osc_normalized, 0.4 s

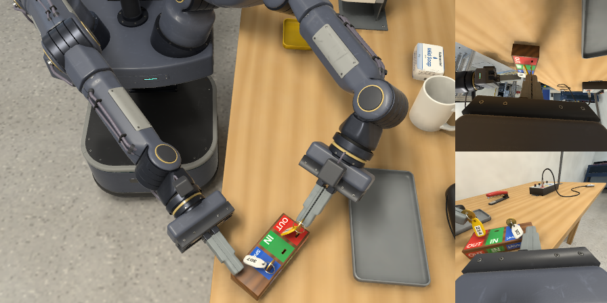R 774 268 42, 77 60 -20, 61 -79 0, 0. L 706 391 81, 55 -50 -67, 67 74 0, 1. Camera 1036 247 784, -55 2 -83, 2 100 0

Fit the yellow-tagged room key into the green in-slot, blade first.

[0.000, 0.000, 0.000, 0.000, 0.000, 0.000, 1.00, 0.125, -0.105, 0.010, 0.000, 0.000, 0.000, 0.99]
